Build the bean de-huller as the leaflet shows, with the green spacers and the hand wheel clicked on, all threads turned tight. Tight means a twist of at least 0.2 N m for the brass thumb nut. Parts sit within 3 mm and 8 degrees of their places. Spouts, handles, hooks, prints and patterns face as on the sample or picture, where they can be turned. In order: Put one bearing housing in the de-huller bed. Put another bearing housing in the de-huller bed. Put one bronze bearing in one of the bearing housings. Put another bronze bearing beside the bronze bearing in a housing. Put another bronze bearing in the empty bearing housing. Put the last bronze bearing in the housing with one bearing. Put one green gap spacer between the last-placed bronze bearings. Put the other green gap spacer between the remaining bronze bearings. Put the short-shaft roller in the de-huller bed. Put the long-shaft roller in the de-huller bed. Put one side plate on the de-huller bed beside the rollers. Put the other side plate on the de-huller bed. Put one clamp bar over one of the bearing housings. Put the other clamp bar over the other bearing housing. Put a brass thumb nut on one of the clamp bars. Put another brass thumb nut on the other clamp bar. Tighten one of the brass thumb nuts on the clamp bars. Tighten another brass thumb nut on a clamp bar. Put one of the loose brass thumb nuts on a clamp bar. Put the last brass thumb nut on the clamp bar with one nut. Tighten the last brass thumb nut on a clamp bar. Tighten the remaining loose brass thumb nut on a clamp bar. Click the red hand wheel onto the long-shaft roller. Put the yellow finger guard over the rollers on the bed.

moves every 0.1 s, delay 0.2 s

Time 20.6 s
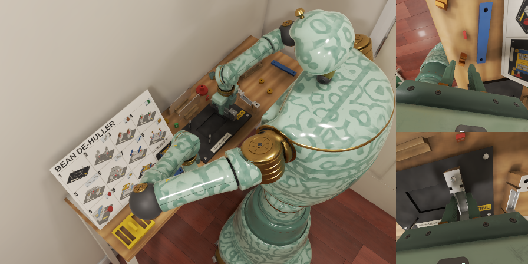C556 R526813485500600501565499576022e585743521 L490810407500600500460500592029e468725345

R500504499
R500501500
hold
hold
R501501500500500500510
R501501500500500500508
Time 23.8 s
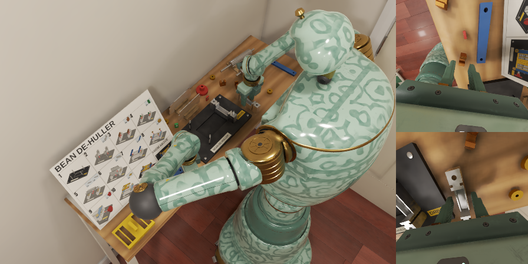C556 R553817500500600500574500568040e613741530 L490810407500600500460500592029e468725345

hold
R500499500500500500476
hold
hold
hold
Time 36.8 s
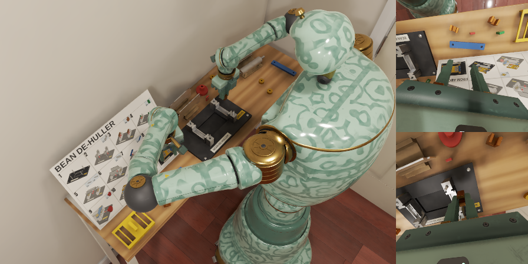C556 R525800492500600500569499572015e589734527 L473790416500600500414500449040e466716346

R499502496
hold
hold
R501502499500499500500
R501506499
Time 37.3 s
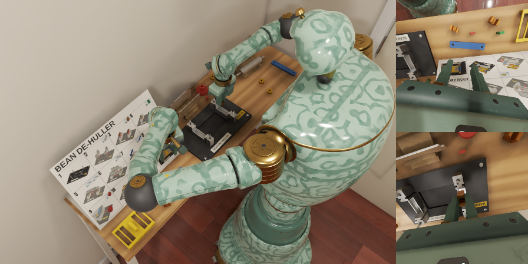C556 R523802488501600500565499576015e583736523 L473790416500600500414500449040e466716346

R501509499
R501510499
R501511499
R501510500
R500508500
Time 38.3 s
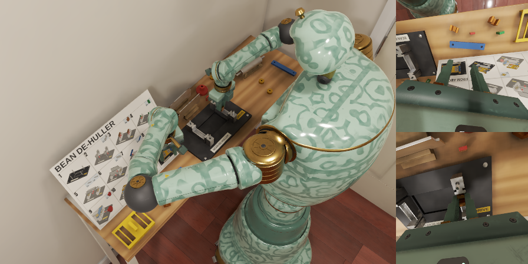C556 R523810487501600500565499576015e584740521 L473790416500600500414500449040e466716346

R499501501
hold
hold
hold
R500501500500500500510
R500501500500500500507
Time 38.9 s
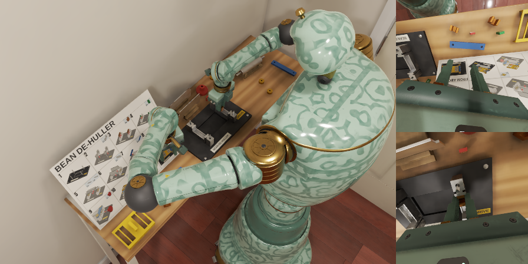C556 R523811488501600501565499576015e584741521 L473790416500600500414500449040e466716346

R500500500
hold
R501493500
R501483500500498500500
R501475511500491500507
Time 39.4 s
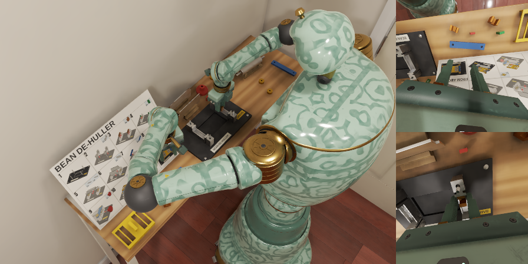C556 R523811488501600501565499576022e584741521 L473790416500600500414500449040e466716346

R503472530500480500500
R506478548500470500500e523490516
R508489558499463500500
R508503563500460499500
R508514561500460500500
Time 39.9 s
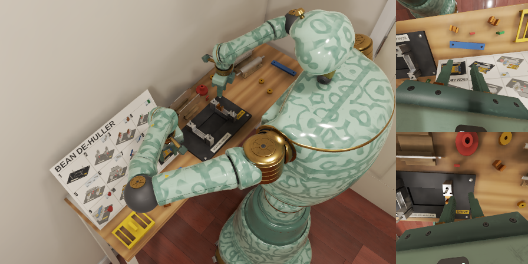C556 R524799502500600500535500594029e589735527 L473790416500600500414500449040e466716346

R506523548500465500500
R504528528501474500500
R502524512501484500500
R501512502
R500503499
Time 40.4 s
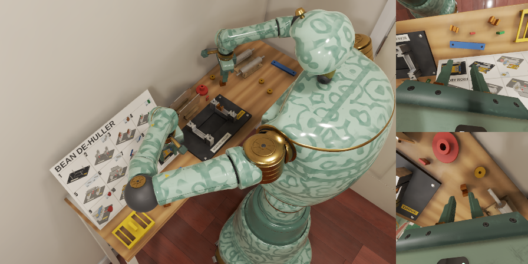C556 R528808526501600500477501597029e597739528 L473790416500600500414500449040e466716346

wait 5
R500499499
hold
hold
hold
R499504502
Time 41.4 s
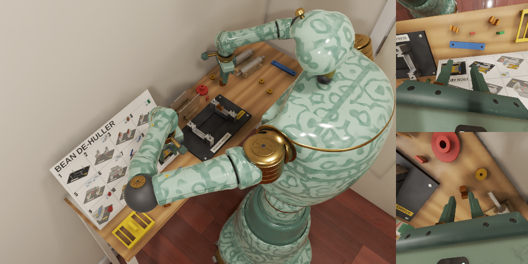C556 R528810526501600500474500597029e597740527 L473790416500600500414500449040e466716346

R498509504500499500500
R499515502
R500517500
R501513499
R500506500
hold
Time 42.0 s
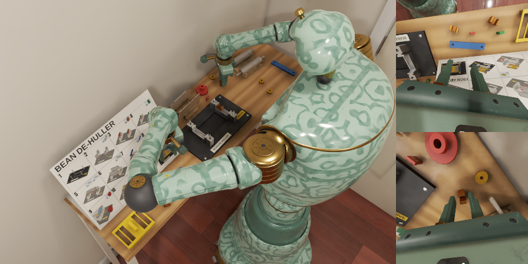C556 R527816527501600500473500596029e596743526 L473790416500600500414500449040e466716346

hold
R501500500500500501483
hold
hold
hold
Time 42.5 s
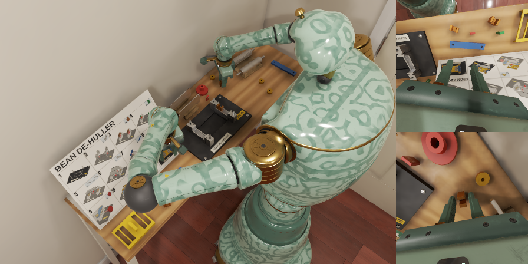C556 R527817527500600500473500596021e596744525 L473790416500600500414500449040e466716346

hold
R500500500500500500496
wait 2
R500487495501505500500
R501474488501512500500
R502469471500521500500
R503471454499530500500
R503476442499536500500
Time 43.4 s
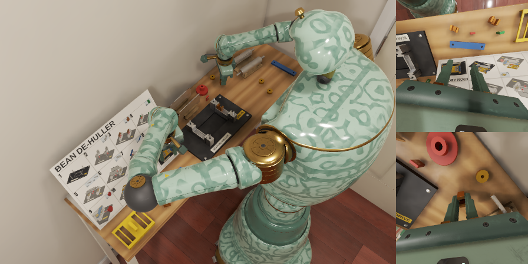C556 R527812525500600501481499598015e597742527 L473790416500600500414500449040e466716346

R503481439499537500500
R503484438499536499500
R504488441499534499500
R503498453500526500500
R503506470500516500500
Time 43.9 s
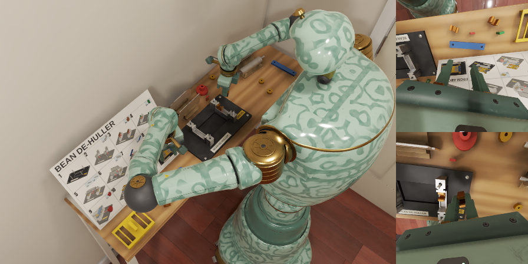C556 R528801496500600501541499591015e592737527 L473790416500600500414500449040e466716346

R502506485499508500500
hold
R500500499
hold
R500500500
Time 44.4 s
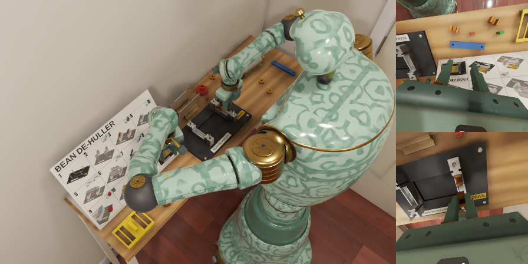C556 R529802482500600501565499576015e586738524 L473790416500600500414500449040e466716346

R501503500
R501506500
R500508500
R500510500
R500510500
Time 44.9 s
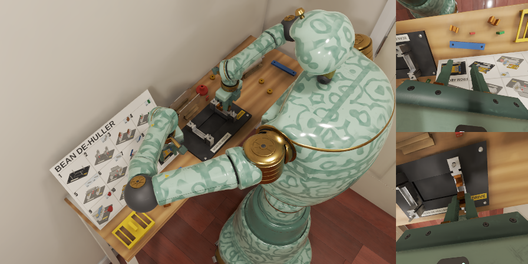C556 R529803482500600500565500576015e586739523 L473790416500600500414500449040e466716346

R501510500
R501508500
R500505499
R500504499
R500504499
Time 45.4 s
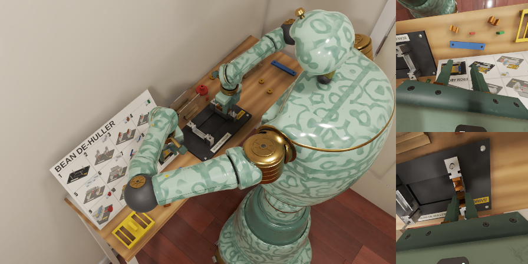C556 R529809482500600501565499576015e587742522 L473790416500600500414500449040e466716346

R502503499
R503502498
hold
hold
R501500499500500500510 L507508496500486500489
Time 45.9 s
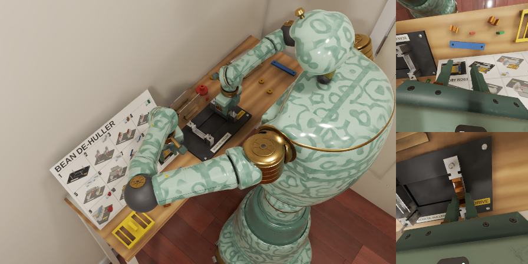C556 R529811482500600501565499576015e587743522 L473790416500600500414500449040e466716346

R501499499500500500507 L513516493500471500500
R501490499 L516519493500462500500
R501481503500498500525 L515518493500460500500
R506477514500490500500 L515518493499459500500
R512478528500483500500 L515518493499458500500
